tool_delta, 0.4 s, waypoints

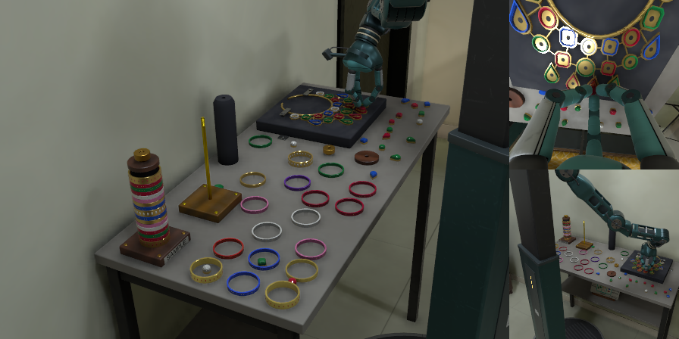R 248 676 1539, 0 100 0, 74 0 67, 8, tips 0 -12 152, 11 6 152, -11 6 152. Base. Camera 739, -2 49 87, 100 5 0

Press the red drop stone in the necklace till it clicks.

R499499508500500500492t500506500i494496500m505497500 B500500500
